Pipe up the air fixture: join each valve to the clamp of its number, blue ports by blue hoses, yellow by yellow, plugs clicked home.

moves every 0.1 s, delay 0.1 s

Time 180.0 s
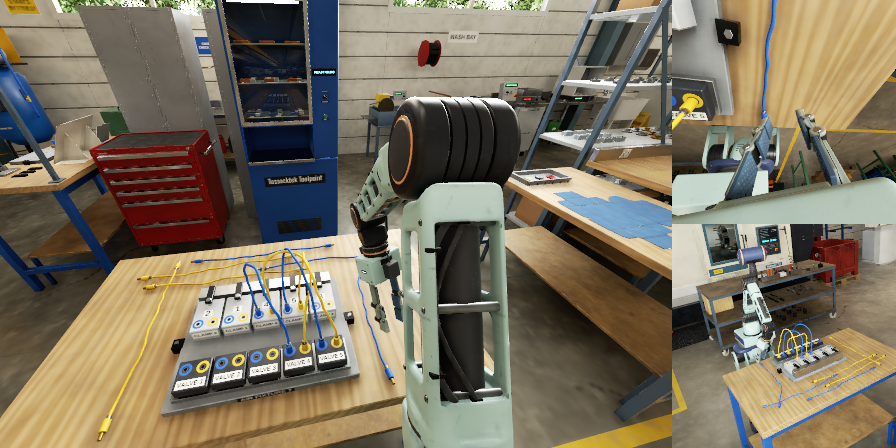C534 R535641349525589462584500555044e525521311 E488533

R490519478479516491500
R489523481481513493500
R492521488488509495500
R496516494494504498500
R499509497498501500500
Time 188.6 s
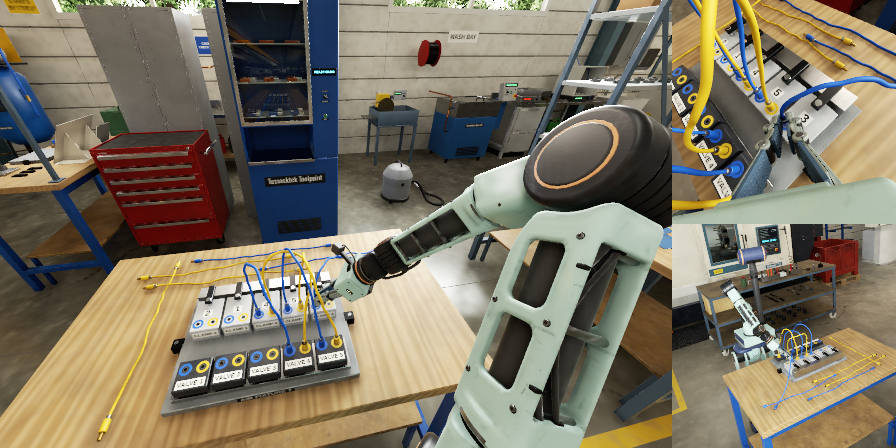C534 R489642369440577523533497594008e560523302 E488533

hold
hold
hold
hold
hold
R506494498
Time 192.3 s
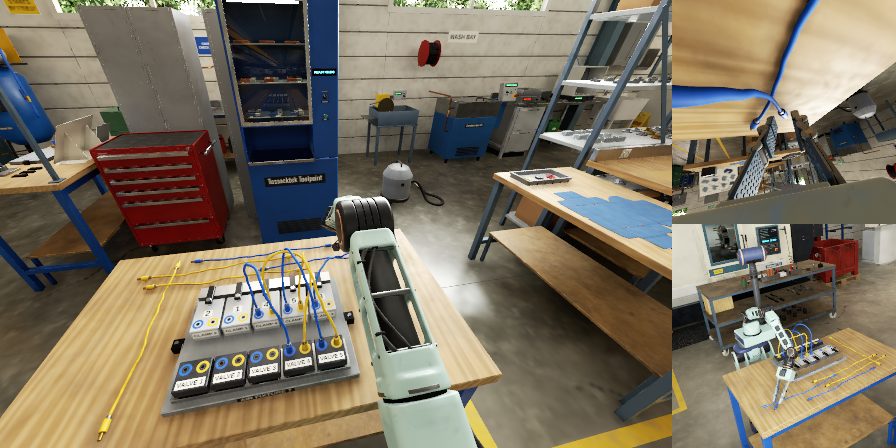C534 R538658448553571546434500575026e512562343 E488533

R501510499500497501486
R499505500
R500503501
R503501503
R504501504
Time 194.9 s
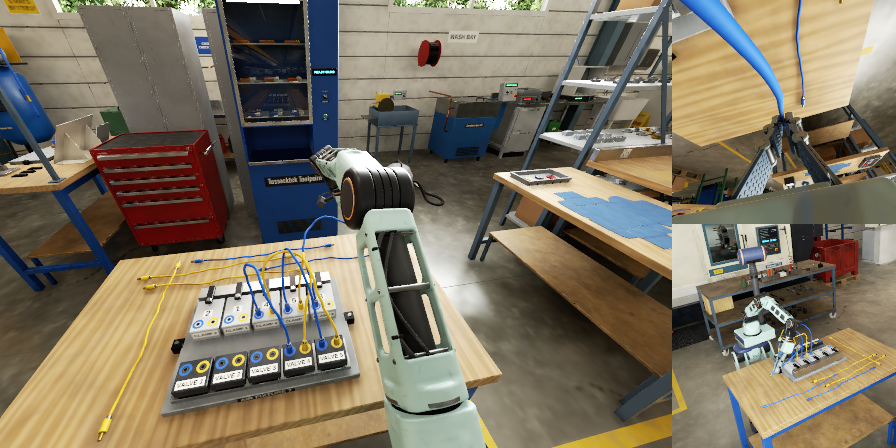C534 R526620421546588506490499599008e514545333 E488533

R475460461500530511500
R473463461501529510500
R471464461502530509500
R469466461503530508500
R467469462504529507500
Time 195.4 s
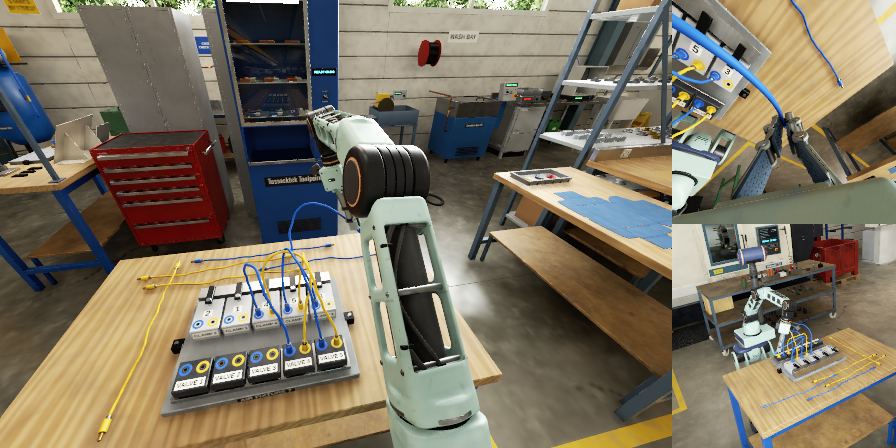C534 R512599401527595488543499590008e515533324 E488533

R464471462504530507500
R461475463504530506500
R458478465504530505500
R454481466504530504500
R452484466504530503500
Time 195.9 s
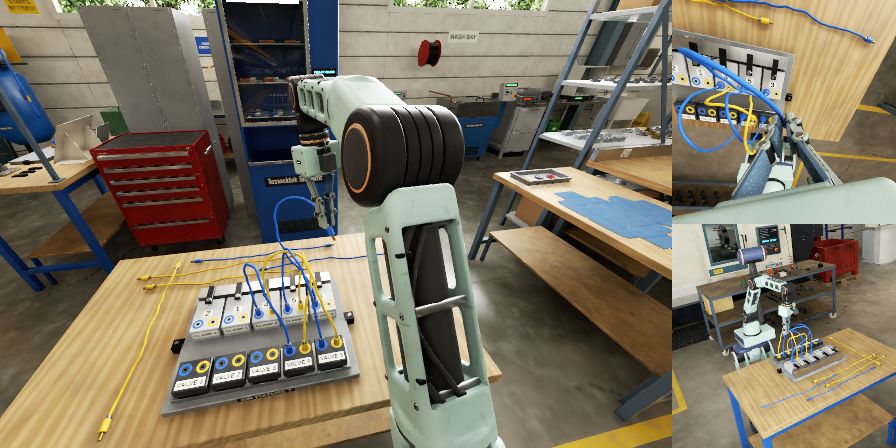C534 R492585381509599487584499555008e514520308 E488533

R451488468504529502500
R450491470504528502500
R449495471504528502500
R449498472504528501500
R447502472504528500500
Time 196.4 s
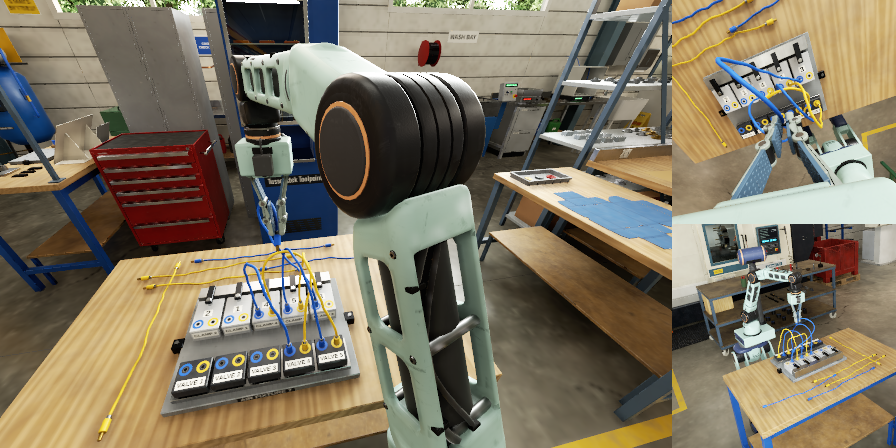C534 R462579362500600493600500497008e508513292 E488533

R447507473505528500500
R449512473506528499500
R453517473506528498500
R458524473508529496500
R467530475510528494500
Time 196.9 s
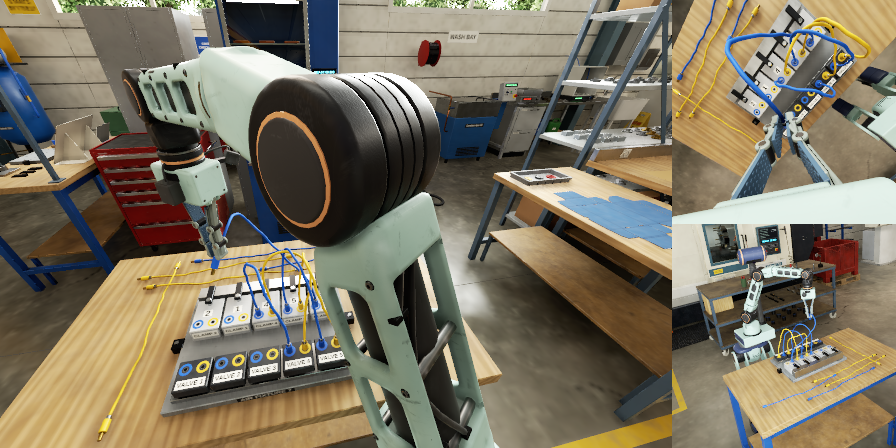C534 R437584349502600502588499452008e500514288 E488533

R481538475512526491500
R496544477513523488500e477508492
R511548480513519485500
R522550483512516484500
R529548488511512484500
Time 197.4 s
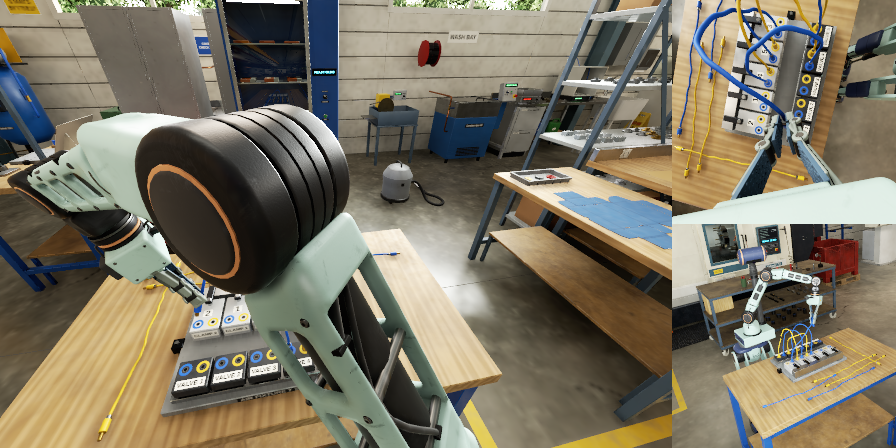C534 R430605336527594519558499418008e486519283 E488533

R533547491510509484500
R532544494507507487500
R528538497505505490500
R519527500503502494500
R510518501
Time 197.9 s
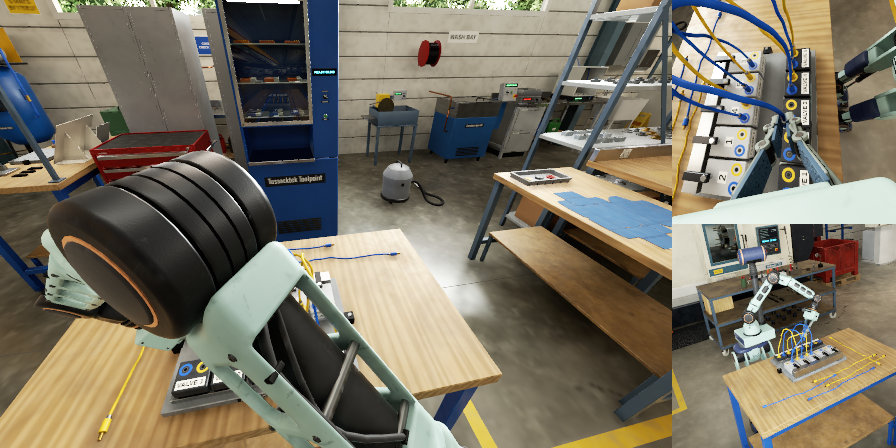C534 R447630332555580526543500410008e474526282 E488533

R504509500500500500500
hold
hold
R499500500
hold
hold
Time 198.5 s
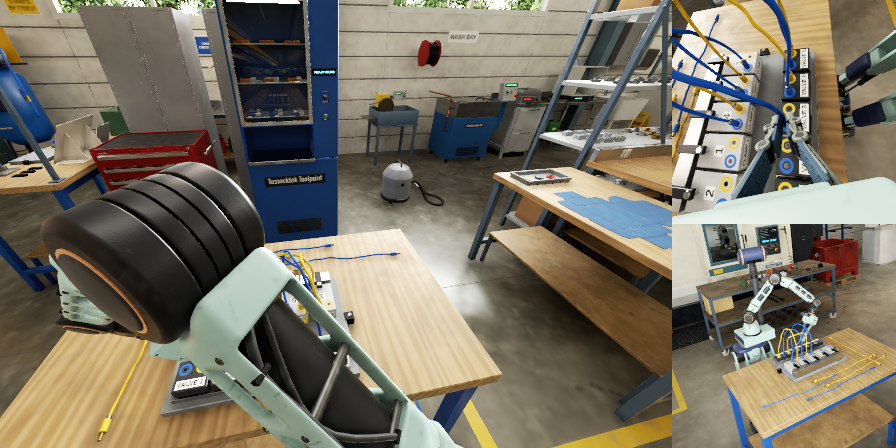C534 R449635332556578527543500410008e472527282 E488533

hold
R503504501499500501500
R506508502
R505508502499500501500
R501506501
R500504500
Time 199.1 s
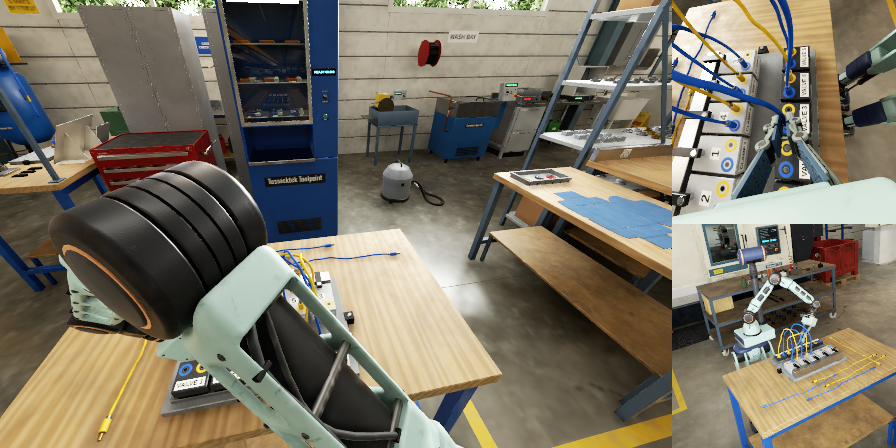C534 R451638332555579526543499410008e473527283 E488533

R500504499
R500504500
R499504500
R499504500
R500504500
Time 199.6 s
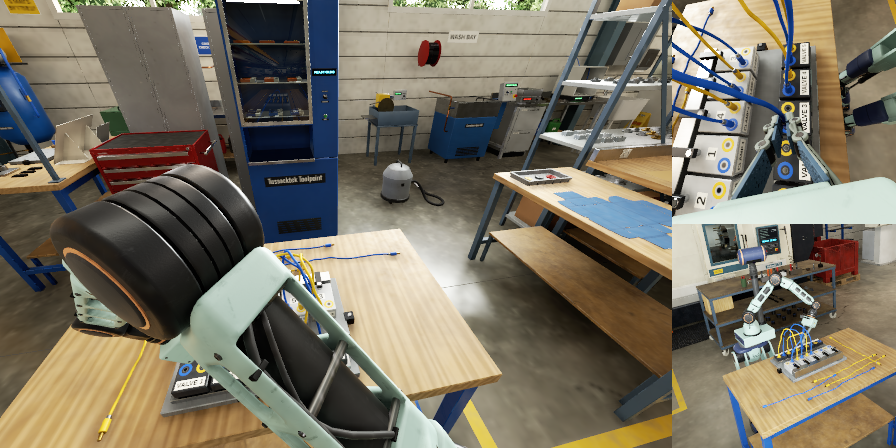C534 R451640332555579526543499410008e472528284 E488533

R500504500
hold
hold
hold
R500504500
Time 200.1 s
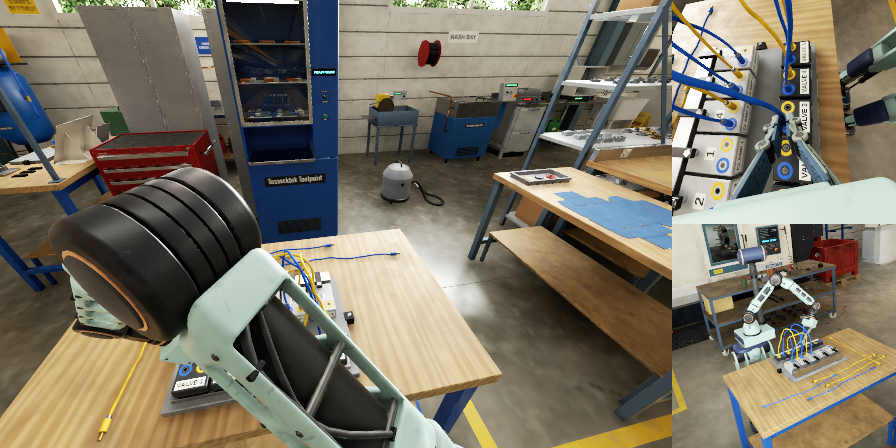C534 R451640332555579526543500410008e471529284 E488533

R500507500
R500508500
R500509500
R500511500
R500512500
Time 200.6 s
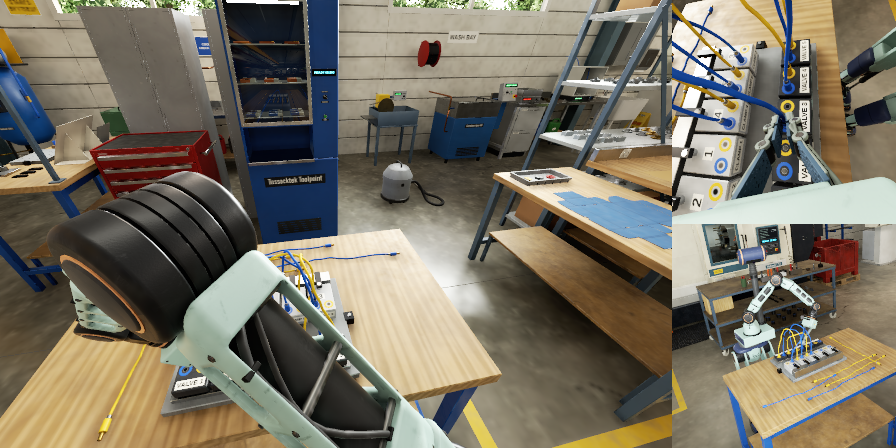C534 R450642333556579526543500410008e470529284 E488533

hold
hold
R500506500
R500503500
R500500500
R500499500
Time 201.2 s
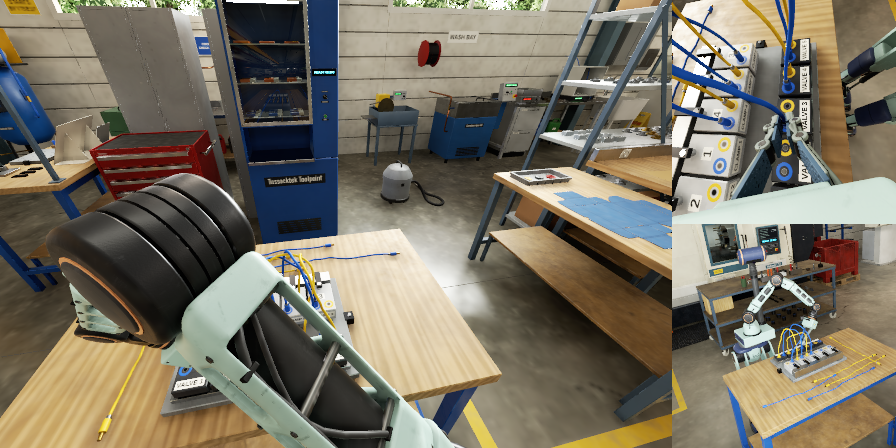C534 R450642332556579526543500410008e470530284 E488533

R500498500
hold
hold
R500499500501500500512
R500500500
